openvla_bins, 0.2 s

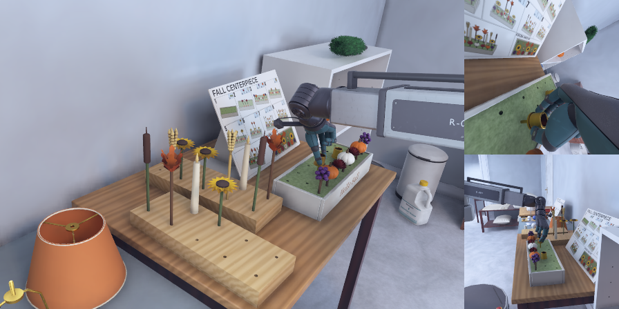R 255 9 1116, 25 91 32, 32 -39 86, 22, tips 15 28 122, 23 66 123, 6 65 123, -8 29 66, -17 31 59. Base. Camera 579, 9 -90 -42

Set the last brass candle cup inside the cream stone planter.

127 138 132 128 128 128 20 128 128 128 128 128 128 128 128 128 128 128 128 128 128 128 128 128 128
